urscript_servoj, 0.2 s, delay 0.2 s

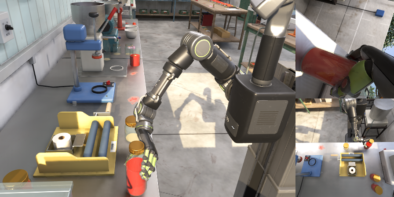R joints 137 -9 13 103 -90 56 -32, 468 130 91, 61 59 -53, -69 72 0, 67, tips 16 6 113, 25 90 112, 6 88 114, -11 86 111, -28 88 95. Torso joints 767. Camera 484 687 658, -7 -88 -48, -100 6 3
servoj([2.3994, -0.1528, 0.2339, 1.7998, -1.5679, 0.9775, -0.5516])
rq_move(52)
set_thumb([0.016, 0.006, 0.113])
set_index([0.025, 0.090, 0.112])
set_middle([0.006, 0.088, 0.114])
set_ring([-0.011, 0.086, 0.111])
set_little([-0.028, 0.088, 0.095])
set_torso([0.767])

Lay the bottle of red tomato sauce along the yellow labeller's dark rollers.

servoj([2.3977, -0.1520, 0.2327, 1.7995, -1.5678, 0.9782, -0.5521])
rq_move(104)
set_thumb([0.018, 0.043, 0.107])
set_index([0.024, 0.078, 0.114])
set_middle([0.006, 0.082, 0.114])
set_ring([-0.011, 0.087, 0.111])
set_little([-0.028, 0.093, 0.093])
